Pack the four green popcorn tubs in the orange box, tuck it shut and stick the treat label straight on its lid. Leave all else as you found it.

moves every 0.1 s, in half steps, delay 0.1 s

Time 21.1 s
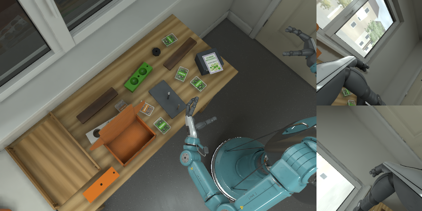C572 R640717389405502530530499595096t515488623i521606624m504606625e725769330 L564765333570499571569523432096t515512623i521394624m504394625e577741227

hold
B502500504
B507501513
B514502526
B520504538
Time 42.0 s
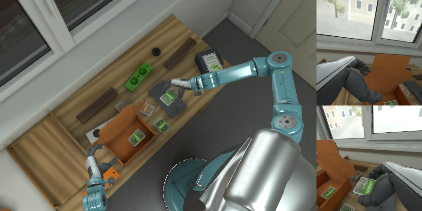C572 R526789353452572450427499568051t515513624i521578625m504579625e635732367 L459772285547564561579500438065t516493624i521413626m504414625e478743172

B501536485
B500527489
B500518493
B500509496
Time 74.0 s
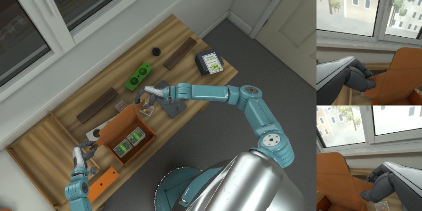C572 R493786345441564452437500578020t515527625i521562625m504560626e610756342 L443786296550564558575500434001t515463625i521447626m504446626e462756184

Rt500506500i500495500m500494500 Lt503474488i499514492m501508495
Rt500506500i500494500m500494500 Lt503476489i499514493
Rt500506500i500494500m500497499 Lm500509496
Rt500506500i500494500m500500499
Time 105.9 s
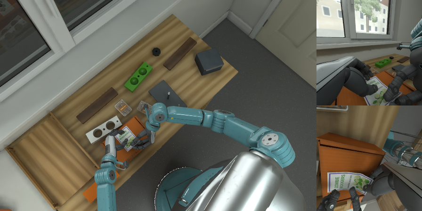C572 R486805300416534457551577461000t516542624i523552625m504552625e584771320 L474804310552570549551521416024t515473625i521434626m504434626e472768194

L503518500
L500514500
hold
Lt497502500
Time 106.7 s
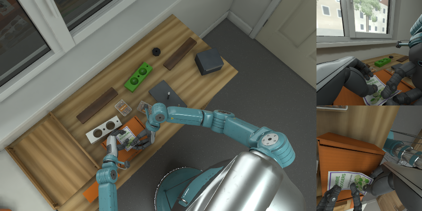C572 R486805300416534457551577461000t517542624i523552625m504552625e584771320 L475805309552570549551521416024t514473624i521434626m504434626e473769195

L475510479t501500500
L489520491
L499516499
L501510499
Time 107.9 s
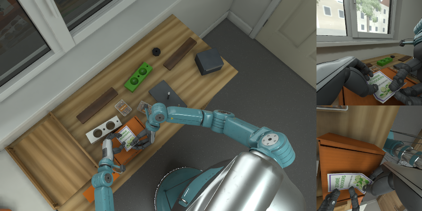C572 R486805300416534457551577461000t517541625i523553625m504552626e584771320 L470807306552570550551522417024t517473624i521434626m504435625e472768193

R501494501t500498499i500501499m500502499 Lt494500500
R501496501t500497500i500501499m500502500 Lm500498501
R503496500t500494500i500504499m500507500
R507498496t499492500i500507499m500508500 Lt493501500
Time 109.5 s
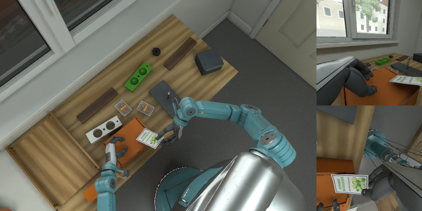C572 R519796306416534458551577461017t515531624i519564626m504562625e614772327 L475804300551570549551521417025t513473625i521434626m504433626e472767186

R537486531 L508520490
R516494515 L502516496
R505498506i501500500 L500506500
L500494500
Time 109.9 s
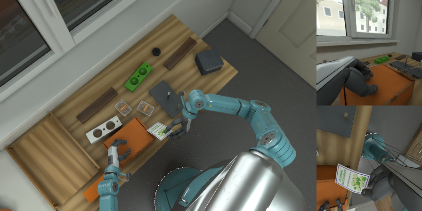C572 R526793312416534457551577461017t515531624i520563626m504562625e622768330 L477807298551570549551521417025t515473625i521434626m504433626e473768184

Ri501500500 L503482503m500501499
L518484516
L531496528
L526510522
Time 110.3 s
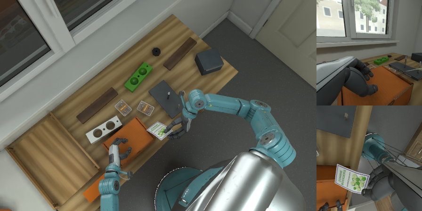C572 R526793312416534457551577461017t515531624i521563626m504562625e622768330 L479805300552570549551521416024t515473625i521434626m504434625e474769184

L509518510
L501516501
hold
L500492500
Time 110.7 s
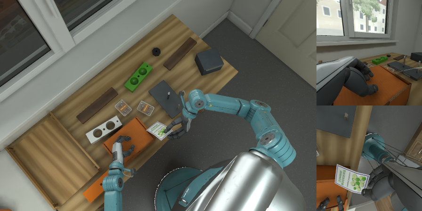C572 R526793312416534457551577461017t515531624i521563626m504562625e622768330 L482807303552570549551521417024t516473625i521434626m504434625e476771187

L503482503
L516484515
L531496526
L526510522
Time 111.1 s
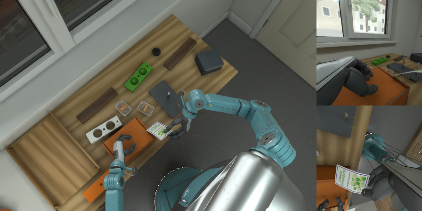C572 R526793312416534457551577461017t515531624i521563626m504562625e622768330 L484805304552570549551521416024t515473625i521434626m504434625e477772188

Ri500500499 L511520509
L501516501
hold
Ri500501500 L500492500
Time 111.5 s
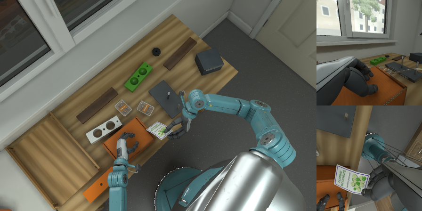C572 R526793312416534457551577461016t515531624i521563625m504562625e622768330 L486807307552570549551521417024t516473625i521434626m504434625e480774191

L499482501
Ri500501501 L487480515
Ri500500501 L475488529
L472498534
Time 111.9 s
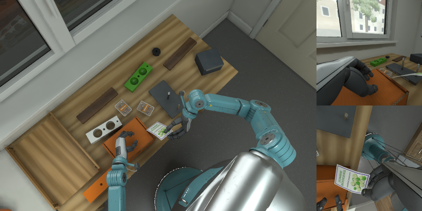C572 R526793312416534457551577461017t515531624i521564625m504562625e622768330 L485804309552570549551521417024t515473625i521434626m504434625e479774192

L472504531
L482512519
L491520508
L499518501
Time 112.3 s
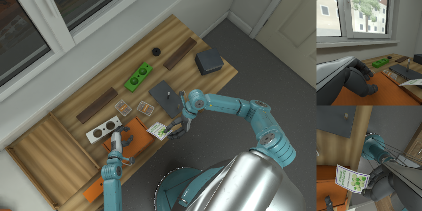C572 R526793312416534457551577461017t515531624i521564626m504562625e622768330 L480806314552570549551521416024t515473625i521434626m504434625e476772198

hold
Ri500499500
Lm500500501
hold
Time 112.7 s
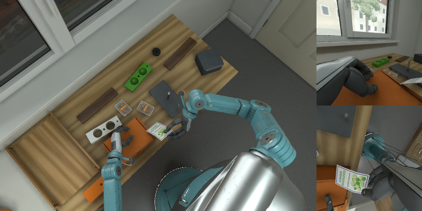C572 R526793312416534457551577461017t515531624i521563626m504562625e622768330 L480807314552570549551521417024t516473624i521434626m504434625e476772199

hold
hold
hold
Ri499500499 Lt498500500m500499501
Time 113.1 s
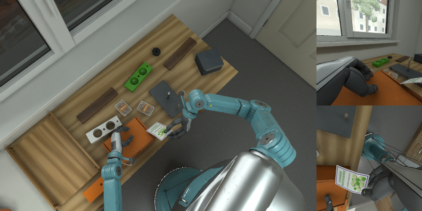C572 R526793312416534457551577461016t515531624i521563626m504562625e622768330 L480807314551570549551522417024t516473625i521434626m504434625e476772199

hold
R499498499503500500500i500501500 L504502499
R500494497508500503500 L506494497
R493488493518498505500 L503482492m500498500
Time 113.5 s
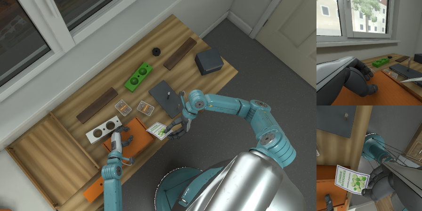C572 R526793312416534458551578462017t515531624i521563625m504562625e622768330 L480807314551570549551521417023t515472624i521434626m504434626e476772199

R481484488528498507500 L491468487m500499500
R460484483531500507500 L477466481500502500500t501500500m500500499e474478480
R440492479528504504500 L463472474e467472476
R429498476521504500500 L456482470e472472472
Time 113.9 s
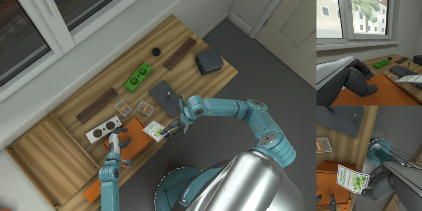C572 R520790309415538464547586478017t515531624i521564625m504562625e619768331 L477801311552570549550521416024t514472625i521434626m504433625e474770196

R426502475514504498500 L455486468
R427504477510506499500 L455490468
R427508477507506499500 L455494468
R429508476504506499500 L462496473
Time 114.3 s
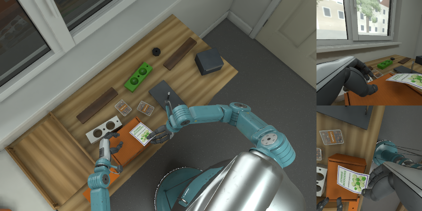C572 R504791305414542472547587485017t515531624i521564625m504562625e602770328 L468798304552570549550521416024t515472625i521434626m504433625e469765190

R430510474 L471498480
R440512476 L485500489
R458510481500502500500 L496500496
R478508488i500499500
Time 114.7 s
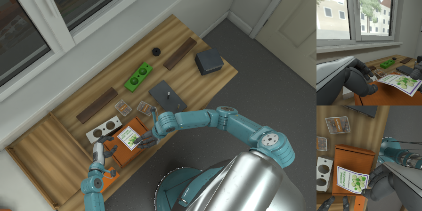C572 R491793300413543474547587486017t515531624i521564625m504562625e588770324 L462798301552570549550521416024t515472625i521434626m504433625e467763188

R492504497 L500500500
hold
hold
hold
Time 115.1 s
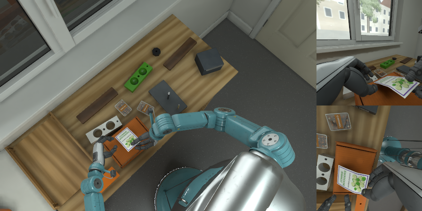C572 R489794299413543474547587485016t515531624i521563625m504562625e585770323 L462798300552570549550521416024t515472625i521434626m504433625e467763187

hold
hold
R499508499503502497500i501501500
R499516499504504496500
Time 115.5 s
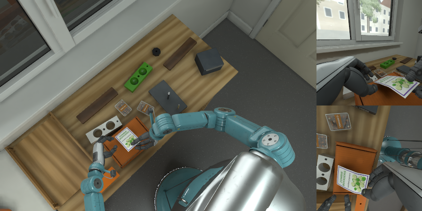C572 R489794299413543475547587485016t515531624i521563625m504562625e585770323 L462798300552570549550521416024t515472625i521434626m504433625e467763187

R499524496496502493500
R502532496486500488500e494494505 L501500501
R503536497481500482500e488490508 L510502508
R501534501480500481500i499500500 L522506518
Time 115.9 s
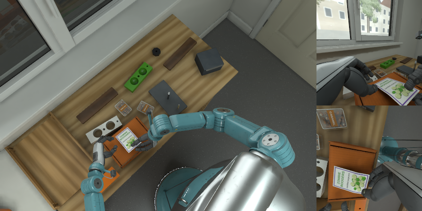C572 R489800298416548473553582480017t515531624i522564625m504562625e584770322 L463798301552570549550521416024t515472625i521434626m504433625e467763188

R500524500482500484500 L541512530
R499514501488500490500 L556518538
L554526535
R500502500i500499500 L539530524
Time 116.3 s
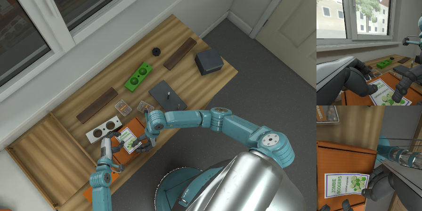C572 R489805298421553468561574472017t515531624i521564625m504562625e581769322 L472801307552570549550521416024t515472625i521434626m504433625e469766192

L522530512
L510526505
L503522503
L500518500
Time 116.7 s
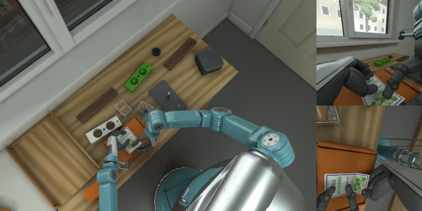C572 R489805298421553468561574472016t515531624i521563625m504562625e581769322 L476807310552570549550521416024t515472624i521434626m504433625e473769195

L499516499
L499516499t498501500
Lm499500501
L500514497
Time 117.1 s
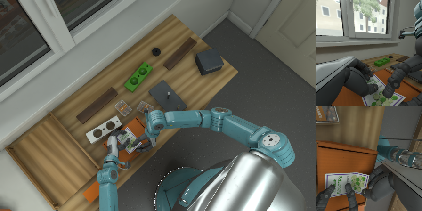C572 R489805298421553468561574472016t515531624i521563625m504562625e581769322 L476807310552570550550522416023t517472624i521434626m505434624e473769196

L500498497t496502500
L497484494m499499502
L484484485t497502500
L471494475t500501500m500501500
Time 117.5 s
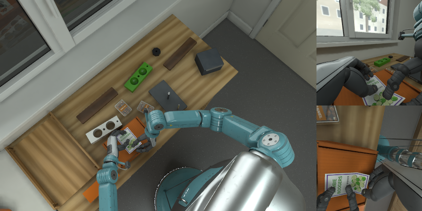C572 R489805298421553468561574472016t515531624i521563625m504562625e581769322 L475805309552570549550521416025t514473624i521434626m504433626e473769195

L475510479t501499500m500501499
L488520490m500500499e496494496
Ri500499500 L499522499t501499500
L500518500
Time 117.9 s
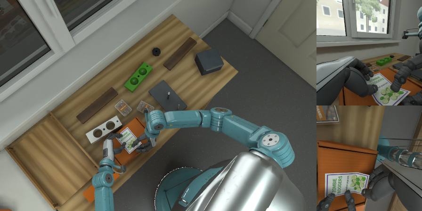C572 R489805298421553468561574472016t515531624i521563625m504562625e581769322 L471807306552570549550522416024t516473624i521434626m504434625e471767192

hold
L500514500
L501500499
L503484500t497501501m499498502
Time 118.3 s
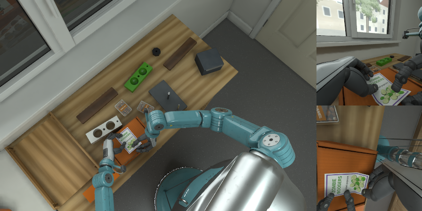C572 R489805298421553468561574472016t515531624i521562625m504562625e581768322 L471807306552570549550522416023t517472624i521434626m505435624e471767193

L515480513
L527484527t499500500
L535496533t501500500m500501500
L531506531t501500499m500501499
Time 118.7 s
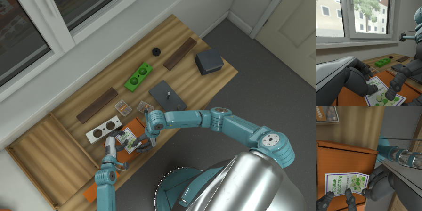C572 R489805298421553468561574472016t515531624i521562625m504562625e581769322 L475804309552570549550521416025t514473625i521434626m504433626e471767194

L519518518
L510524508
L501522501
L500518500
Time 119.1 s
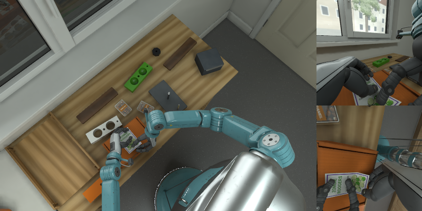C572 R489805298421553468561574472016t515531624i521562625m504562625e581768322 L479807313552570549550522416024t516473624i521434626m504435625e474770198

L501518499m500499501
Lt498500501
Lm500498502
hold
Lt496501500m499497502
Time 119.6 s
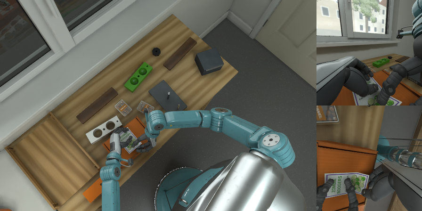C572 R489805298421553468561574472016t515531624i521562625m504562625e581768322 L478807313552570550550522417022t517472625i521434626m505435624e474770198

hold
Lt495502500
hold
Lt495502500m499496503
R497502503
Lt494502500m499495503
hold
Lt494502500
Lm499494503
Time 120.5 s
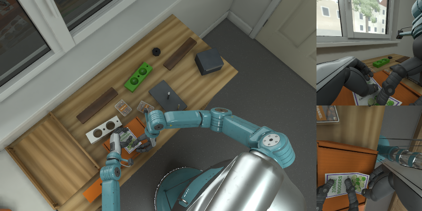C572 R489805298421553468561574472016t515531624i521562625m504562625e581768322 L478807313552570550550523417023t517472625i521434626m504435625e474770198

R500500500 Lt493502500
R501498499 Lm499493503
R506496495 Lt493503500
R510496491 Lm499493503
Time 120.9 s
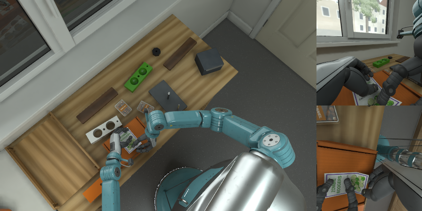C572 R489804298421553468561574472016t515531624i521562625m504562625e581769322 L478807313552569550551523417023t516472625i521434626m504435625e474770198

R513498485 Lt493503499m499493503
R514498482 Lt492503499m499493503
R513500485
R510500491 Lt493504500m499492503
